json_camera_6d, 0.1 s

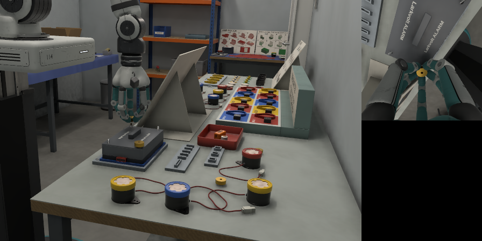R -144 -12 1040, -4 96 27, -75 -21 63, 19, tips 0 -17 146, 17 -6 146, 11 14 146, -10 15 145, -16 -5 146. Base. Camera 1168, 4 -96 -28
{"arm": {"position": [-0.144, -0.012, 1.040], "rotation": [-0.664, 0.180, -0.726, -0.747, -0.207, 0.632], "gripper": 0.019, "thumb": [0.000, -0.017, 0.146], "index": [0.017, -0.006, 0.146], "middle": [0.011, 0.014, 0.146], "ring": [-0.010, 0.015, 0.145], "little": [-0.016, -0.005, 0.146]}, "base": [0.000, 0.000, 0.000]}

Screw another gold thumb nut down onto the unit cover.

{"arm": {"position": [-0.144, -0.006, 1.042], "rotation": [-0.664, 0.181, -0.725, -0.747, -0.206, 0.632], "gripper": 0.004, "thumb": [0.000, -0.009, 0.141], "index": [0.004, -0.001, 0.138], "middle": [0.004, 0.001, 0.138], "ring": [-0.005, 0.004, 0.139], "little": [-0.003, 0.000, 0.138]}, "base": [0.000, 0.000, 0.000]}
